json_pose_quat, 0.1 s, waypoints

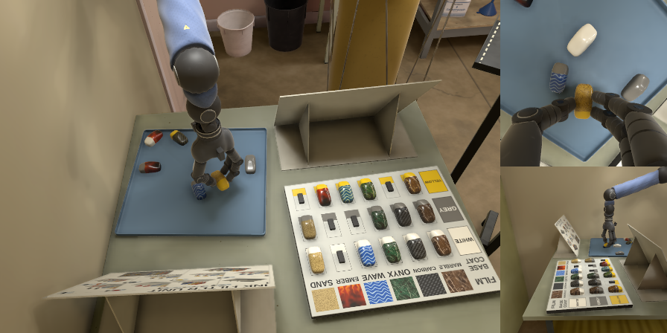R 734 -642 67, 0 0 -100, -54 84 0, 23, tips 0 -23 176, 15 22 178, -15 22 178. Base. Camera 1342 -519 886, -61 -4 -79, 2 100 -6
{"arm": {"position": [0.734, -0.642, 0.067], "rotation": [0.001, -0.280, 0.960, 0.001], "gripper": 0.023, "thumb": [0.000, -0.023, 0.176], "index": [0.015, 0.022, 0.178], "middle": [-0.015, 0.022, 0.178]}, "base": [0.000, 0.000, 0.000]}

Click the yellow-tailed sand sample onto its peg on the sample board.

{"arm": {"position": [0.736, -0.632, 0.075], "rotation": [-0.002, -0.346, 0.938, 0.002], "gripper": 0.008, "thumb": [0.000, 0.002, 0.164], "index": [0.015, 0.003, 0.170], "middle": [-0.015, 0.002, 0.170]}}
